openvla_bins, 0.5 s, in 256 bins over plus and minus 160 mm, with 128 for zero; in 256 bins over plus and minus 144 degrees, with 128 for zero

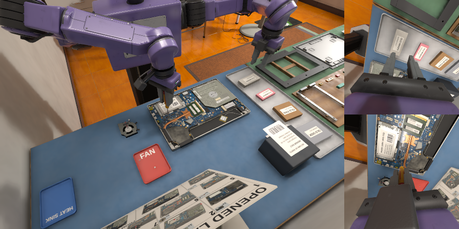R -20 -51 628, 5 62 78, 82 43 -39, 16. L 364 -217 749, 4 62 79, 64 59 -49, 34. Base. Camera 1390, -4 -62 -78

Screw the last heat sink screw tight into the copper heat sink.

128 127 129 130 163 173 1 128 128 128 128 128 128 93 128 128 128
